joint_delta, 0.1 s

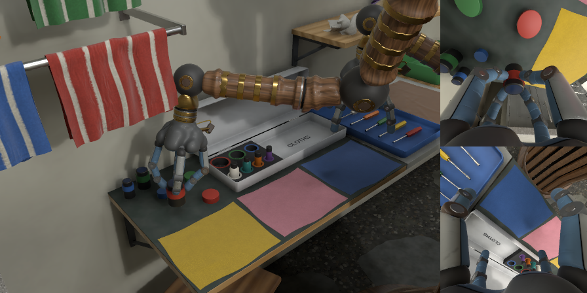R joints -20 -9 -8 124 -1 -115 -63, 401 -65 951, 0 0 -100, 0 100 0, 195, tips 0 -110 179, 109 0 179, 0 109 179, -109 0 179. L joints -41 26 82 93 -40 -87 14, 556 494 876, -6 29 -96, -54 -81 -21, 42, tips 0 30 178, 29 0 178, 0 -31 178, -32 0 178. Torso joints 566. Base. Camera -261 929 1541, 70 -50 -52, -60 -80 -5

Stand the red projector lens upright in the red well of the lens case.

R500500500500500501500500 L450477493528527484451485t500488494i479500490m500519491r520500490 B500500500
